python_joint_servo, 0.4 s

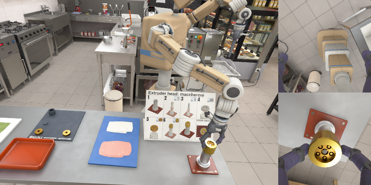R joints 82 46 -99 52 -75 4 52, 437 -492 156, 0 0 -100, 72 70 0, 49, tips 0 -32 146, 0 33 146. L joints 135 5 -118 86 -70 46 -101, 394 117 436, 0 0 -100, 0 -100 0, 126, tips 0 75 146, 0 -74 147. Torso joints 686. Base. Camera 380 -1145 766, -39 75 -53, 87 49 6
right.servo_j([1.429, 0.811, -1.727, 0.901, -1.301, 0.076, 0.911])
right.gripper.move(0.049)
right.move_thumb(0.000, -0.032, 0.146)
right.move_index(0.000, 0.033, 0.146)
left.servo_j([2.359, 0.080, -2.057, 1.510, -1.222, 0.805, -1.765])
left.gripper.move(0.126)
left.move_thumb(0.000, 0.075, 0.146)
left.move_index(0.000, -0.074, 0.147)
torso.move(0.686)
base.move(0.000, 0.000, 0.000)

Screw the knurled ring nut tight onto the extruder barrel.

right.servo_j([1.430, 0.801, -1.729, 0.884, -1.298, 0.077, 1.811])
right.gripper.move(0.034)
right.move_thumb(0.000, 0.000, 0.133)
right.move_index(0.000, -0.014, 0.124)
left.servo_j([2.358, 0.079, -2.056, 1.509, -1.222, 0.804, -1.764])
